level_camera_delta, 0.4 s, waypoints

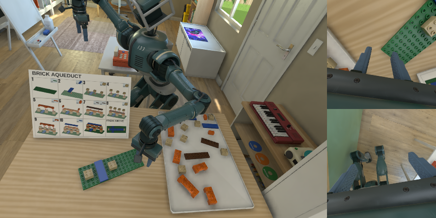R -405 451 1068, 0 100 0, -58 0 82, 110. L 30 652 405, -1 100 1, -85 -2 53, 42. Base. Camera 1526, 11 66 74, 99 -17 0

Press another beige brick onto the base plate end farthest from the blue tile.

R500500500 L614508504500449499500 B500500500
